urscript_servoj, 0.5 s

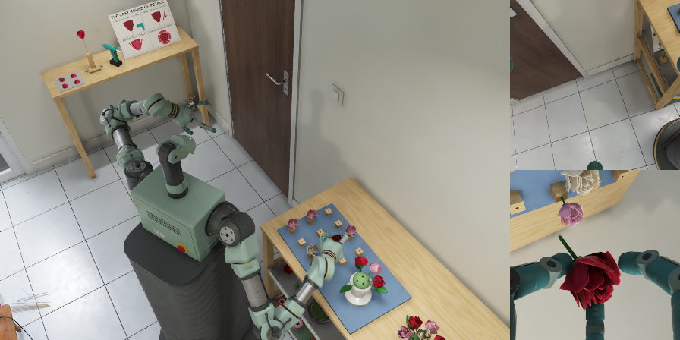R joints -29 31 39 125 81 -60 -30, 383 -448 202, 87 14 -47, 35 48 80, 45, tips 0 -30 147, 27 16 147, -27 16 147. L joints 84 64 -42 142 -128 108 -64, 419 222 493, 65 -32 -69, -33 -94 13, 142, tips 0 82 147, 71 -41 147, -71 -41 147. Torso joints 487. Base. Camera -583 -760 1708, 54 39 -74, 56 -83 -4
servoj([-0.5053, 0.5401, 0.6744, 2.1875, 1.4082, -1.0493, -0.5279]) # right
rq_move(173) # right
set_thumb([0.000, -0.030, 0.147]) # right
set_index([0.027, 0.016, 0.147]) # right
set_middle([-0.027, 0.016, 0.147]) # right
servoj([1.4686, 1.1172, -0.7318, 2.4780, -2.2328, 1.8798, -1.1211]) # left
rq_move(0) # left
set_thumb([0.000, 0.082, 0.147]) # left
set_index([0.071, -0.041, 0.147]) # left
set_middle([-0.071, -0.041, 0.147]) # left
set_torso([0.487])
set_base([0.000, 0.000, 0.0000])

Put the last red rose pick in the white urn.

servoj([-0.7445, 0.3583, 1.0300, 1.9921, 2.1390, -1.0593, -1.4648]) # right
rq_move(180) # right
set_thumb([0.000, -0.028, 0.146]) # right
set_index([0.025, 0.014, 0.146]) # right
set_middle([-0.024, 0.014, 0.146]) # right
servoj([1.4689, 1.1154, -0.7343, 2.4750, -2.2352, 1.8802, -1.1228]) # left
set_base([0.000, 0.000, 0.0002])
